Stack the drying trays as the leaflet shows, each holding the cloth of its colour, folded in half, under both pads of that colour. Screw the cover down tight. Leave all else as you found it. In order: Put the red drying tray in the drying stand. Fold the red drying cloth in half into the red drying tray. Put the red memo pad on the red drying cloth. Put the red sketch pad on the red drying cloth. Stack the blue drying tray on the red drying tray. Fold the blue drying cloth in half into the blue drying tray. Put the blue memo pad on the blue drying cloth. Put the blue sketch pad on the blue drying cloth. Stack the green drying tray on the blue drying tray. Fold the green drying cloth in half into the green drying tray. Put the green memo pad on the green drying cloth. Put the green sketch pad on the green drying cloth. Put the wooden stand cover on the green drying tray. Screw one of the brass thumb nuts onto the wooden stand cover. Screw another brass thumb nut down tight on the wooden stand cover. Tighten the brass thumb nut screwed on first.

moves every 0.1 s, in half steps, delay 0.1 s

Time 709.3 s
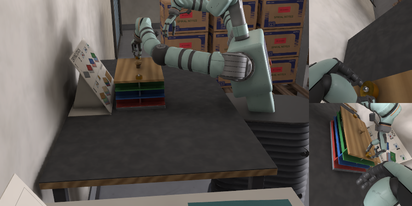C523 R519598734499600500434500425045t513511605i517568605m503568605e603569746 L472615684499600500556500417012t515477604i512444605m506462552e507590596

L510496501500510500500
L510496501502510499500t496471488
L510496501502510499500
L510496501500510500500
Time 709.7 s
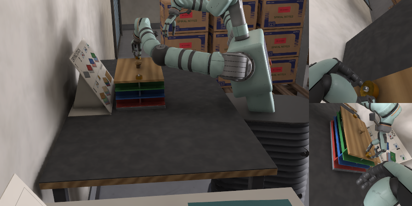C523 R519598734500600500434500425045t513511605i517568605m503568605e603569746 L472615684500600500552500414011t515477604i512444605m506462552e507591596

L510496501500510500500
hold
L511496502500506500500
L511496502500506500500t495472488i506532484
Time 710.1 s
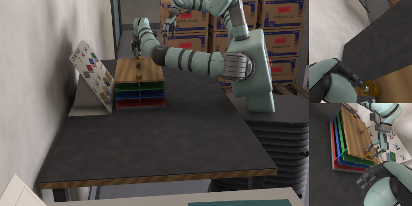C523 R519598734500600500434500425045t513511605i517568605m503568605e603569746 L472615684499600500549500413011t515477604i512444605m506462552e507591596

L511496502500506500500
L511496502502508499500
L511496502502510499500
L510496501500510500500
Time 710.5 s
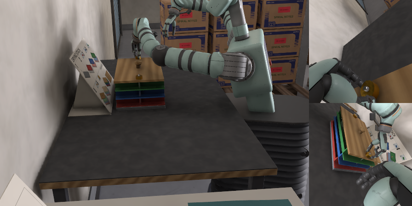C523 R519598734499600500434500425045t513511605i517568605m503568605e604569746 L472615684500600500546501411012t514478604i512444605m506462552e507591597

L508496497500508500500
hold
L505496497500506500500
hold
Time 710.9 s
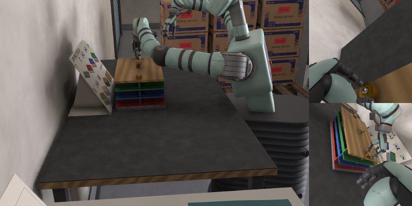C523 R519598734499600500434500425045t513511605i517568605m503568605e603569746 L473615684500600500542500409012t513478604i512444605m506462552e507592597

L506496498500504500500
L506496498500504500500
hold
hold
L505496497t498484495i503518494
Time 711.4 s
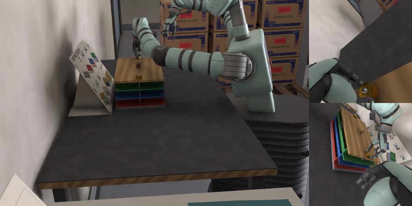C523 R519598734499600500434500425045t513511605i517568605m503568605e603569746 L473615684499600500541500409013t513479604i512443606m506462552e507592597

Lt500499500i500501500
Lt500501500i500499500
Lt499501500i500499500
Lt499502500i500499500
Lt500502500i501498500
Lt500507500i501492500m500501504
Lm500501505
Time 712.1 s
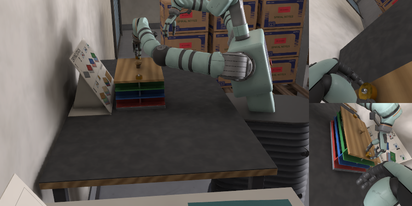C523 R519598734499600500434500425045t513511605i517568605m503568605e603569746 L473615685500600500541500409019t513482604i513439606m506463553e507592597

Li500496499m500500505
Lm500500505
Lm500500505
hold
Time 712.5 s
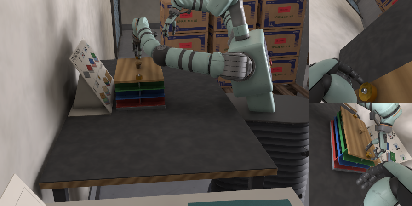C523 R519598734499600500434500425045t513511605i517568605m503568605e603569746 L473615685500600500541500409025t513487604i513435605m506464560e507592597

L502494496t500502500i500498500
L502490496
L502490496
hold
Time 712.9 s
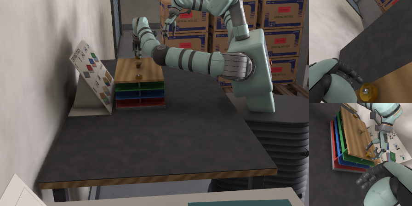C523 R519598734499600500434500425045t513511605i517568605m503568605e603569746 L473614684500600500541500409028t513489604i513433605m506463562e507591597

hold
hold
L502490496t500501500i500499500
L503484498
L503476498
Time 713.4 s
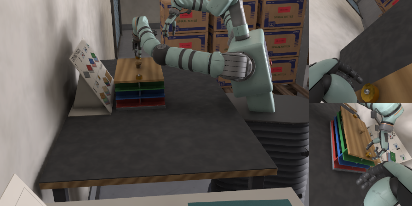C523 R519598734499600500434500425045t513511605i517568605m503568605e603569746 L473613685500600500541500409029t513489604i513432605m506463562e508590597

L503468493
L503462486500498500500
L503462475500494500500
L504468457500490500500
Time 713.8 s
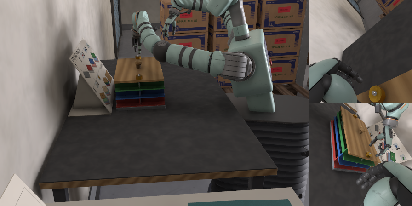C523 R519598734499600500434500425045t513511605i517568605m503568605e603569746 L473606682500600500542500409029t513489604i513432605m506463562e507586596

L504474440502486499500
L506480425501482497500
L507484415499478498500
L507488410499478498500
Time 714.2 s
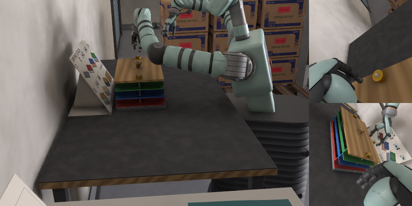C523 R519598734499600500434500425045t513511605i517568605m503568605e603569746 L474602667500600500554500416029t513490604i513432605m506463562e502586580

L507490410499478498500
L507494410499478498500
L508496409499480498500
L508498409499480498500
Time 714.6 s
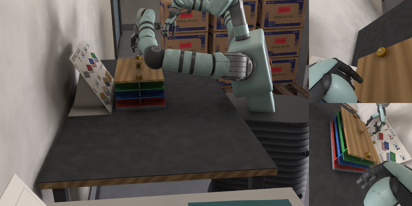C523 R519598734499600500434500425045t513511605i517568605m503568605e603569746 L475601648500600501567501426029t513490604i513432605m506463562e500585562

L509500411499478498500
L509500411499478498500
L507500410499480498500
L508500412499482498500
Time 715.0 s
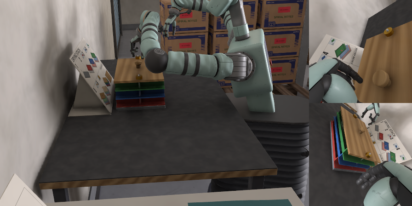C523 R519598734499600500434500425045t513511605i517568605m503568605e603569746 L477601629500600501578500438029t513490604i513432605m506463562e502583544

L508502416499482498500
L507506426499482498500
L506508435499486498500
L503512446499488498500
